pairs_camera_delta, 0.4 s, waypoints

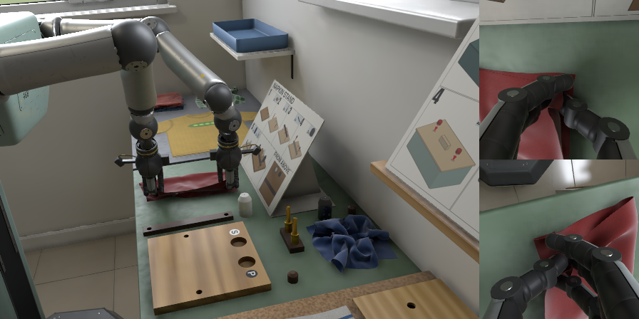R -259 94 1315, 0 78 62, -12 -62 78, 0, tips 0 0 143, 23 -4 144, 0 11 151, -23 -5 144. L -32 73 1330, 0 79 61, 13 61 -78, 0, tips 0 4 144, 23 5 144, 0 -11 150, -23 -29 147. Base. Camera 662, -6 -90 -43

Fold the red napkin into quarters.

R: position x=+1 y=+0 z=-1 thumb thumb_x=+0 thumb_y=-5 thumb_z=+0 index index_x=+0 index_y=+9 index_z=+2 middle middle_x=+0 middle_y=-7 middle_z=-5 ring ring_x=+0 ring_y=+10 ring_z=+2 | L: position x=+0 y=+1 z=-1 grip=+7 thumb thumb_x=+0 thumb_y=+12 thumb_z=+0 index index_x=+0 index_y=-17 index_z=+2 middle middle_x=+0 middle_y=-1 middle_z=-5 ring ring_x=+0 ring_y=+16 ring_z=+0 | base forward=+0 left=+0 turn_left=+0.0
